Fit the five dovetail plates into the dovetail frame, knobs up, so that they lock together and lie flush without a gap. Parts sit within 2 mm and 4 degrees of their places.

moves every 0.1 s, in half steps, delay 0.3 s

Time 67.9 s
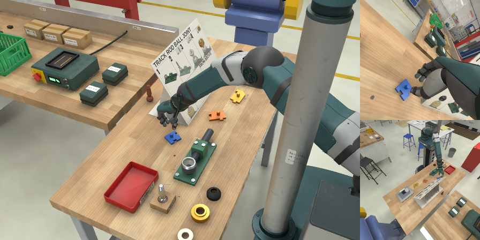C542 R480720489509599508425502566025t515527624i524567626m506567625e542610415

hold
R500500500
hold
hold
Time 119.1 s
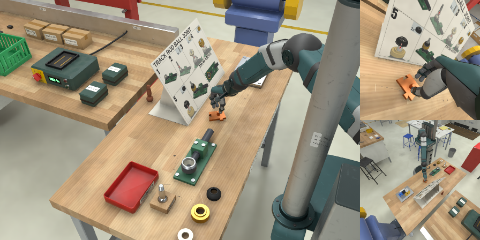C542 R529728521500600500458500591025t515527624i524567626m507567625e571615437

R500510500t500504500i500494500m500495500
Rt500504500i500494500m500495500
Rt500499500i500494500m500495500
Ri500493500m500495500
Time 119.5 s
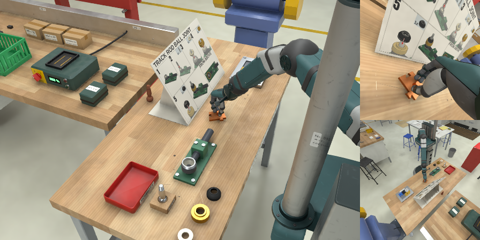C542 R529733521500600500458500591015t515532624i524561626m507563625e571619438

Ri500494500m500495500
Rm499495500
Rt500505499i499497498m499498499
Rt501511497i498495497m499497497
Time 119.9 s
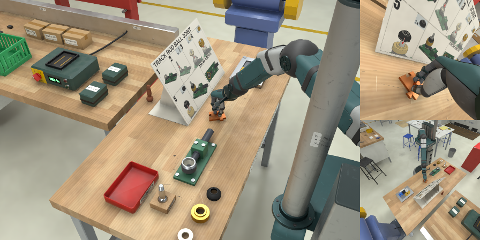C542 R529733521500600500458500591009t515531624i524554626m507557626e571620438

Rt501517495i498494497m500495496
Rt501512497i499496498m500496498
hold
Rt501510497
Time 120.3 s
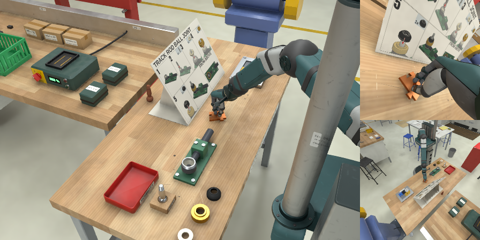C542 R529733521500600500458500591006t515532624i523551625m506555625e571620438

R500496500
R500490500
R500480500
R500472500t501511497i499495499m499493497
R503478499t501512496i498494498m499492496
R502486501t501514496
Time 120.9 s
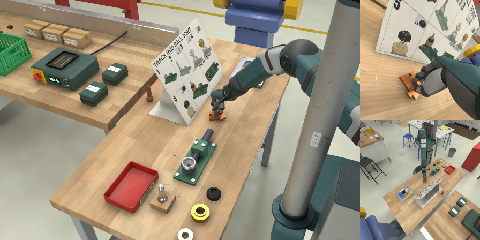C542 R529733521500600500458500591005t515534624i524551625m506556625e571619438

Ri498494497
Ri499494498m500491496
R501492498t500513496m500492496
R501466498t500511496i498495498
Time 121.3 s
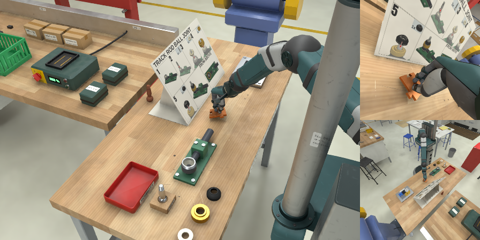C542 R529729521500600500458500591003t516535624i523550625m506556625e571616438

R500434500m500493497
R500416500t500510497i499497499
R501422498
R500452500t500509498
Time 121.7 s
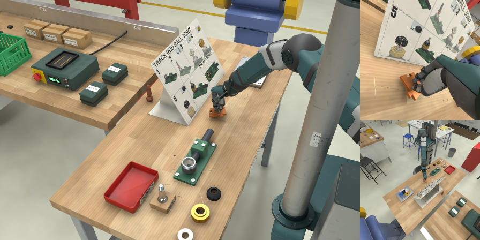C542 R529727521500600500458500591003t516535624i524549625m506556626e571614437

R500482500t500509497
R500496500
hold
R501490498i499497499
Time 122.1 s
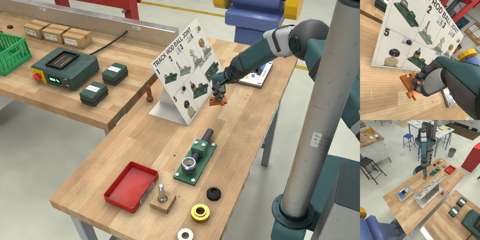C542 R529712521500600501458499591003t515535624i524550625m506557626e573604434

R498456495
R490424487
R472430457500494500500m500492496
R454464426500488500500
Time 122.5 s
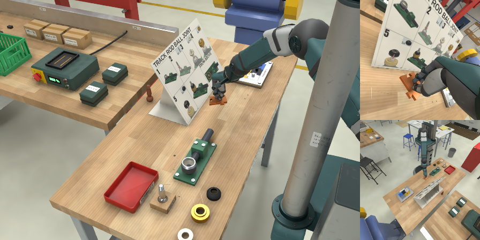C542 R529711521500600500458500591003t515535624i524550625m506557626e573603434

R443488411502484501500
R443496406502484501500
R446496403501484503500
R446498403501484503500
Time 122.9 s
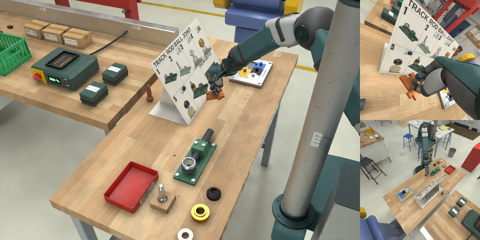C542 R524700513499600501454499589003t515535624i524550625m507557626e572593427

R446498403499484502500
R446498403499484502500
R447498401501482503500
R447498399501482503500
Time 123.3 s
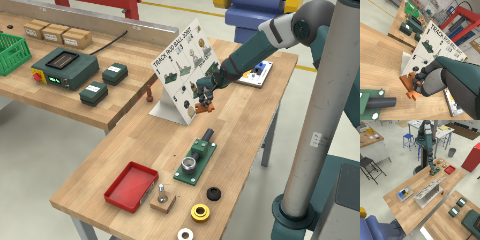C542 R512699493498600503444497583004t515535624i524550625m507556626e567585418

R449498400501482503500
R449498402499480502500
R449498402499480502500
R449498400501480503500
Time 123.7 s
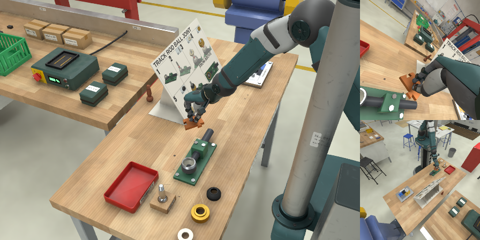C542 R501699473496600503434495575004t515535624i524550625m507556626e563581410

R450498398501480503500
R450498398501480503500
R450498398499480502500i499498499
R450498398499480504500
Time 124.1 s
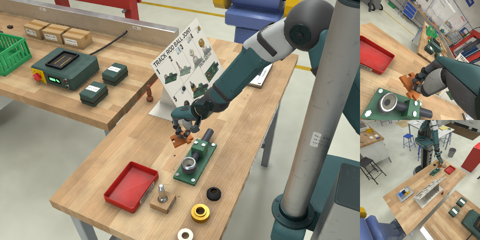C542 R491700453495600503424494565004t515535624i524550625m507556626e558578402

R449498400500480504500
R449498400500478504500
R449498400499478502500
R452498405499480502500
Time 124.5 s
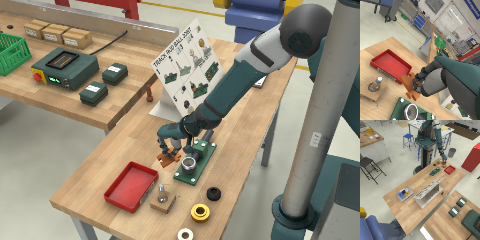C542 R480700432492600503415492553004t515535624i524550625m507556626e554577393

R469498438
R489498474499496502500
hold
hold
